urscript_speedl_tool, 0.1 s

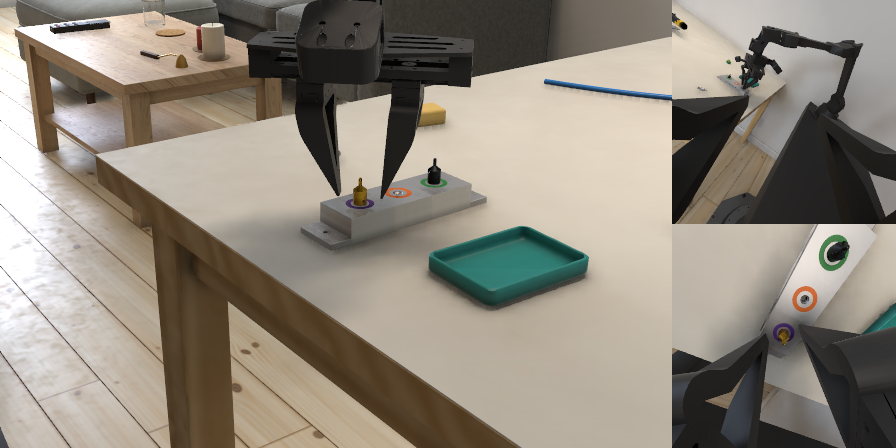R 18 237 614, 0 100 0, 99 0 -17, 30. L -328 49 768, 76 12 -64, -59 -29 -76, 66. Camera 275, 0 40 92, 100 0 0

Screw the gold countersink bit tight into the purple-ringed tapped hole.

speedl(in_tool([0.000, 0.000, 0.000, 0.00, 0.00, 0.00]), a=5) # right
rq_move(67) # right
speedl(in_tool([0.000, 0.000, 0.000, 0.00, 0.00, 0.00]), a=5) # left
rq_move(0) # left
